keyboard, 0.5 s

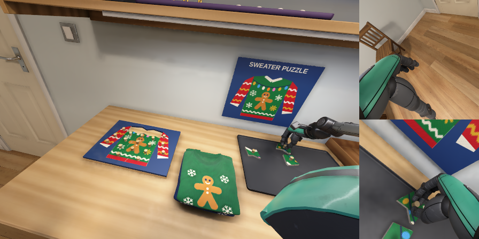R 560 466 534, 0 100 1, 11 -1 99, 8, tips 15 34 124, 24 57 126, 7 57 125, -10 40 66, -21 39 60. L -563 329 -186, 0 100 1, 85 0 -53, 96, tips 15 12 123, 21 -106 124, 4 -106 125, -13 -107 122, -28 -104 102. Base. Head -34 27. Camera 495, 5 56 83, 100 -8 0

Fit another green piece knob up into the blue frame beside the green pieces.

R> r2 x8 thumb 0 4 -1 index 0 -2 -1 middle -1 -1 0 ring 0 0 -3 little 0 0 -4
